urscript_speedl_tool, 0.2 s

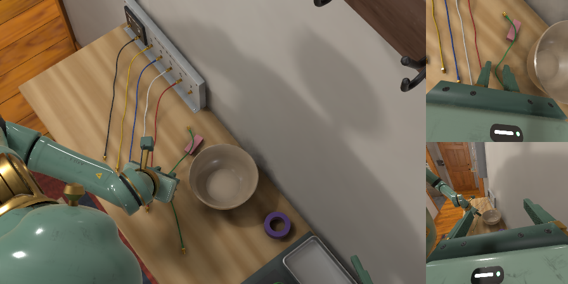R 167 1023 239, -34 7 94, 91 -21 35, 110. L -116 1316 539, 24 83 51, 92 -2 -40, 26. Camera 1344, -1 91 43, 100 1 0

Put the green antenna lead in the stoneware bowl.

speedl(in_tool([0.000, 0.000, 0.000, 0.00, 0.00, 0.00]), a=5) # right
rq_move(0) # right
speedl(in_tool([-0.012, -0.003, 0.051, 0.00, -0.02, 0.01]), a=5) # left
rq_move(204) # left
